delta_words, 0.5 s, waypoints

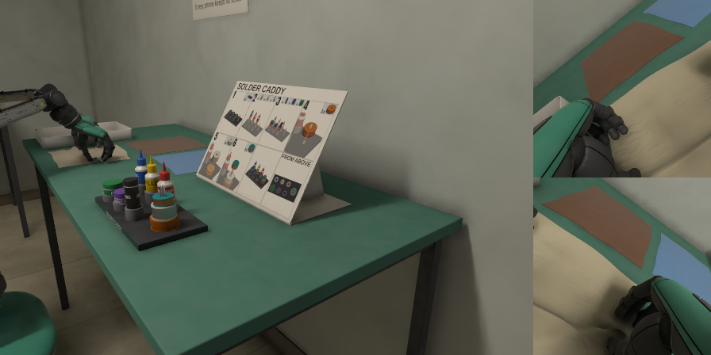R -557 318 1210, -4 100 8, 82 -2 57, 27, tips 15 27 124, 21 68 125, 4 70 125, -12 64 121, -28 66 110. L -656 318 1378, 7 100 -7, -86 3 -51, 46, tips 15 -15 124, 21 -76 126, 4 -77 126, -13 -77 122, -28 -79 110. Base. Camera 334, 0 30 95, 100 0 0

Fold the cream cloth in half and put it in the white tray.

R right 0 open 1t500499500i500501500m500499500r500501500l500501500 L left 3 up 3 near 2 tipright 1 close 1t501500500i500501500m500500500r500500500l500500500 B500500500
